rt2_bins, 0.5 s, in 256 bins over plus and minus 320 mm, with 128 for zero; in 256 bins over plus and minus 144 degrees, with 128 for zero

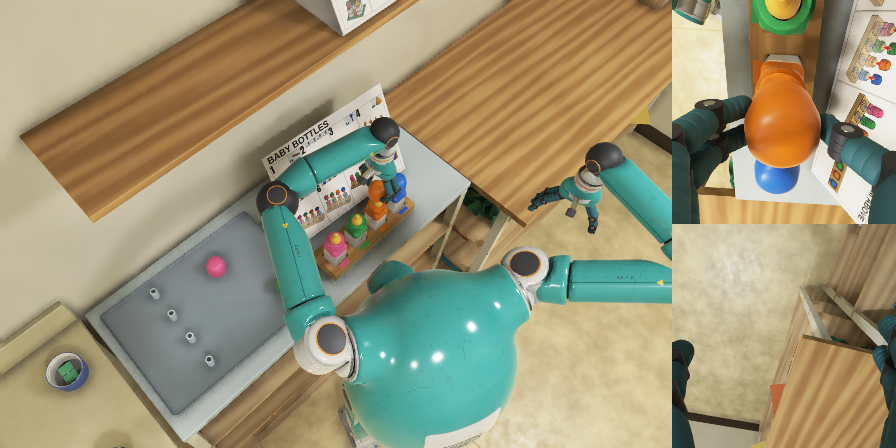R 150 -429 282, 0 0 -100, 75 66 0, 126, tips 0 -75 146, 12 74 147, -12 74 147. L 421 -58 198, -2 -1 -100, 91 42 -2, 42, tips 0 30 145, 12 -29 146, -12 -29 146. Base. Camera -305 346 1453, 46 -18 -87, -34 -94 2

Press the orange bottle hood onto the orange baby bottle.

0 128 128 128 128 128 128 0 128 128 128 128 128 128 128 128 128 128 128 113 128 128 128 201 128 128 128 128 128 128 128 128 128 128 128 128
